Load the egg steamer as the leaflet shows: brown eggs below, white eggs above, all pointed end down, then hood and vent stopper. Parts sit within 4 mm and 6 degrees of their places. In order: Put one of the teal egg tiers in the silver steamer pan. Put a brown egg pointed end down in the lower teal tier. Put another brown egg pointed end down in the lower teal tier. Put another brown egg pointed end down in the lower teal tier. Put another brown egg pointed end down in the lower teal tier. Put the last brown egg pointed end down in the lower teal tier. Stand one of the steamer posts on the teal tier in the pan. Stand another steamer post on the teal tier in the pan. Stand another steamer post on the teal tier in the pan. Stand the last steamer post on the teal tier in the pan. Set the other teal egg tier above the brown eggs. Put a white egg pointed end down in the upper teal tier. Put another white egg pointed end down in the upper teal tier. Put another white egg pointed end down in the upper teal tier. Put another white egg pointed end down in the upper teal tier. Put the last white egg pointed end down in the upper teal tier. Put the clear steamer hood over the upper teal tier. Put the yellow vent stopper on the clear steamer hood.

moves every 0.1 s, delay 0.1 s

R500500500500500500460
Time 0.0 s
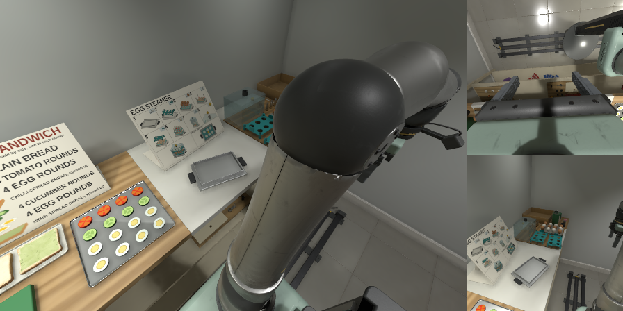C543 R593595337500600500428500431110e520523287 E456544

R498502507500501500460
R495506518500502500460
R492511531500506500477
R489514541500513500500
R488516545500517500500
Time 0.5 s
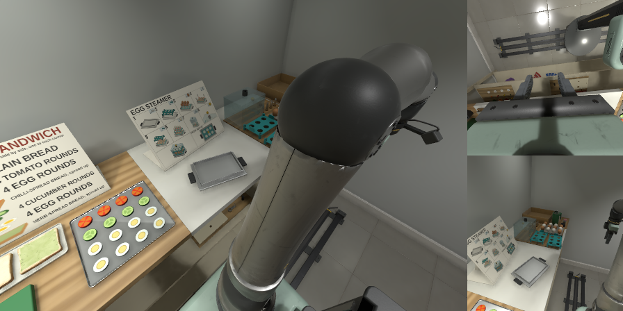C543 R590600350500600500421500439051e523524292 E456544

R488516545500518500500
R488515544500519500500
R488515544500519500500
R488515544501519500500
R488516544501519500500
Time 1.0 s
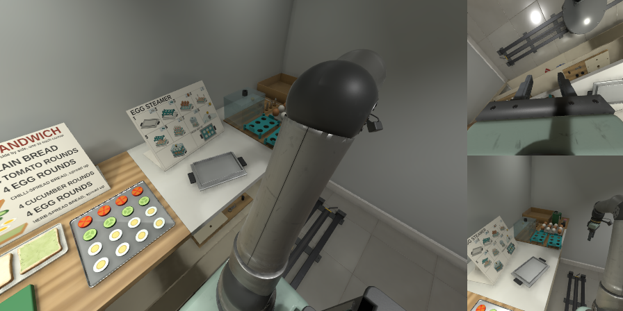C543 R583608375500600500404500471051e528529307 E456544

R488516544500519500500
R488516544500519500500
R488515544501518500500
R488515544501518500500
R488516544500519500500
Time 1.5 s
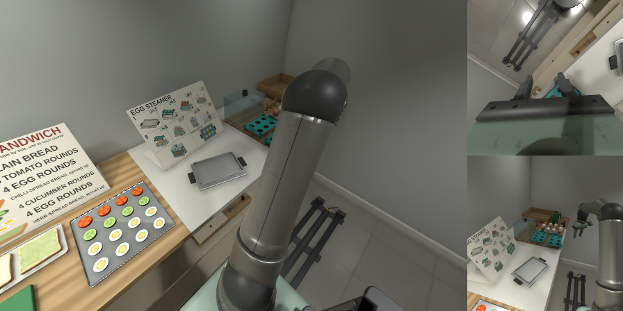C543 R577617400500600500400500507051e531538325 E456544

R488517544500519499500
R488517543501518499500
R488517543501518500500
R489517543501519500500
R488518544500519500500
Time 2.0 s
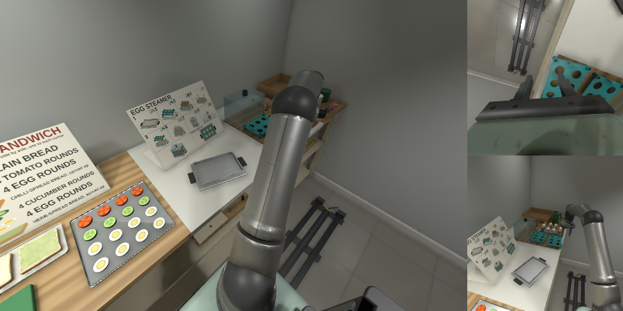C543 R570626424500600500410500543051e531553344 E456544

R487519544500518500500
R489521544501517500500
R490520538501512500500
R492518528500506500500
R496511516501502500500
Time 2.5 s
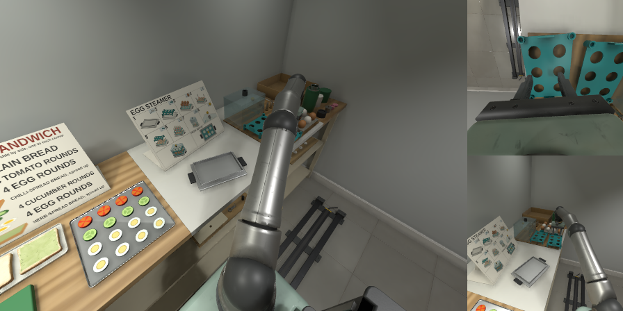C543 R564637445500600499424501564051e532580361 E456544

R499505506
hold
R500500500500500500500
hold
hold
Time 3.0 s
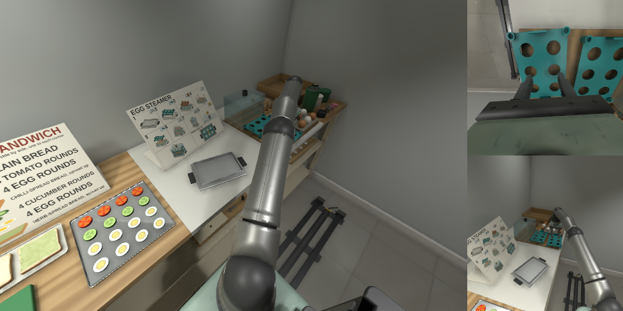C543 R564638447500600500424500565051e532582362 E456544

R500500500
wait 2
R504510499
R507519499
R506522499
R503521499
R501520500
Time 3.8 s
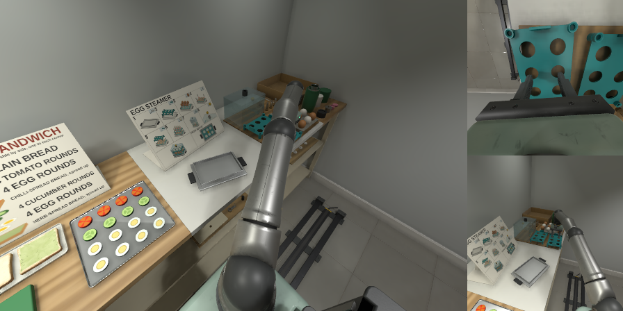C543 R566646446500600500424500565051e533584362 E456544

R500518500
R500513500
R500508500
hold
hold
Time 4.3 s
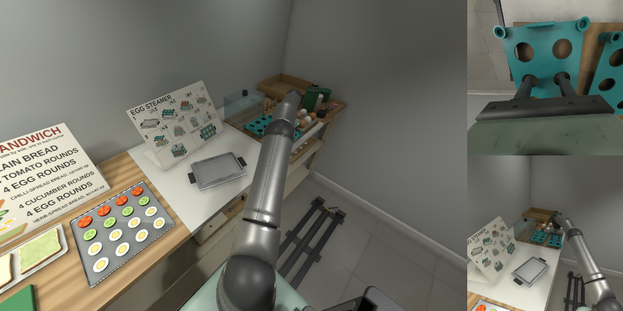C543 R566653446500600500424500565051e533585363 E456544

R500500500500500500471
hold
hold
hold
R500498500
R500489500
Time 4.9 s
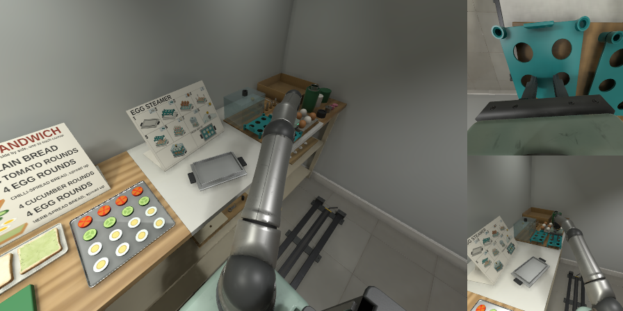C543 R566653446500600500424500565030e533585363 E456544

R500479500
R495476497
R488480493500501500500
R474484487500503500500
R463489481500505500500
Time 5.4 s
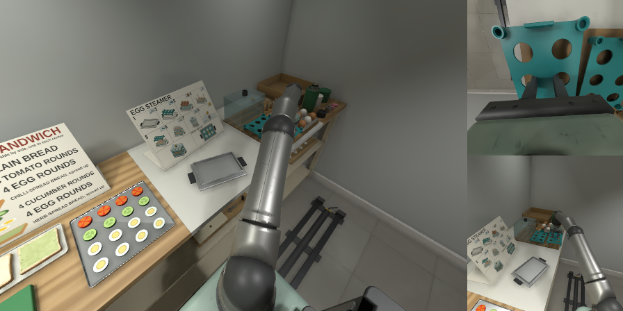C543 R562644444500600500425500566030e528573359 E456544

R456492476500507500500e473454479
R455495475499507500500
R455496476499507500500
R454497476499507500500
R455497475500507500500
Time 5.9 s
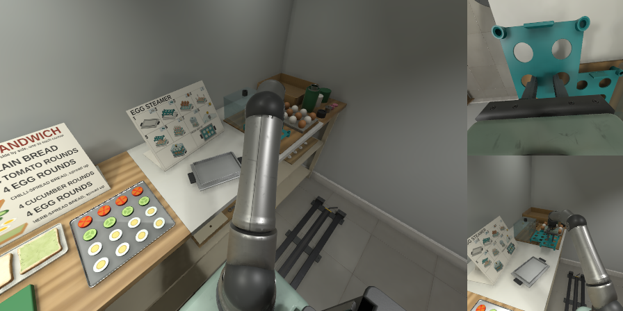C543 R538640431500600500434500575030e513552347 E456544

R455498476500507500500
R454499476500507500500
R454500476499507500500
R455500476499508501500
R455500476500508501500
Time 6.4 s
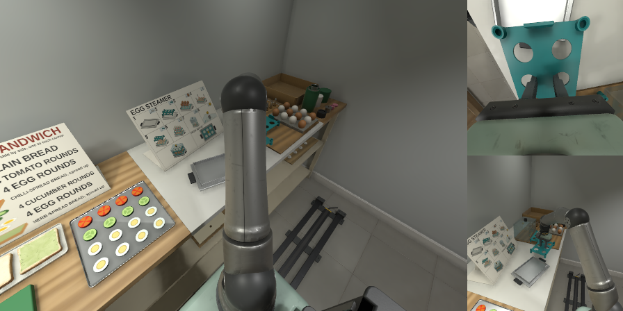C543 R512640418500600500445500584030e500542336 E456544

R455500476500507500500
R454502476500507500500
R455505477500506500500
R458506477499505500500
R469508483499504500500
